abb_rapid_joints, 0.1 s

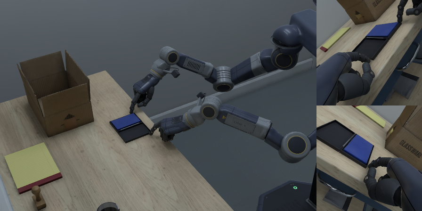R joints 48 60 -31 71 47 -76 -8, 634 -408 897, 19 11 -98, 98 0 19, 0, tips 33 78 94, 29 110 121, 5 40 64, -10 38 59, -22 37 54. L joints -12 76 -55 48 44 -54 22, 650 -186 894, 14 -22 -97, -82 53 -24, 0, tips 32 -78 95, 29 -110 121, 6 -41 64, -10 -38 59, -22 -37 55. Torso joints 448. Camera 1260 968 1979, -37 -73 -58, -88 48 -5
T_ROB_R: MoveAbsJ [47.9,59.9,-31.4,71.3,46.7,-76.1,-8.3], vmax, fine, tool0;
T_ROB_R: g_MoveTo 0.0;
T_ROB_R: Set_thumb [33.2,78.4,94.0];
T_ROB_R: Set_index [28.7,109.7,120.9];
T_ROB_R: Set_middle [5.5,40.3,64.4];
T_ROB_R: Set_ring [-10.0,37.8,58.9];
T_ROB_R: Set_little [-22.0,37.4,54.4];
T_ROB_L: MoveAbsJ [-11.8,75.5,-55.1,48.2,43.9,-54.0,22.0], vmax, fine, tool0;
T_ROB_L: g_MoveTo 0.0;
T_ROB_L: Set_thumb [32.5,-77.8,94.6];
T_ROB_L: Set_index [28.7,-109.7,120.9];
T_ROB_L: Set_middle [5.5,-40.5,64.3];
T_ROB_L: Set_ring [-9.8,-38.0,58.7];
T_ROB_L: Set_little [-22.1,-37.3,54.6];
Set_torso [448.1];

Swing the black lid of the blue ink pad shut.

T_ROB_R: MoveAbsJ [48.0,59.9,-31.7,71.6,46.8,-76.1,-7.8], vmax, fine, tool0;
T_ROB_R: Set_thumb [33.2,78.4,93.9];
T_ROB_R: Set_index [28.7,109.5,120.9];
T_ROB_R: Set_middle [5.4,40.3,64.3];
T_ROB_R: Set_ring [-9.9,36.9,59.4];
T_ROB_R: Set_little [-21.5,37.4,54.6];
T_ROB_L: MoveAbsJ [-12.3,75.8,-55.1,47.6,43.8,-53.8,22.0], vmax, fine, tool0;
T_ROB_L: Set_thumb [32.4,-77.7,94.6];
T_ROB_L: Set_index [28.7,-109.5,120.9];
T_ROB_L: Set_middle [5.5,-40.0,64.5];
T_ROB_L: Set_ring [-9.9,-38.0,58.7];
T_ROB_L: Set_little [-21.6,-37.2,55.2];
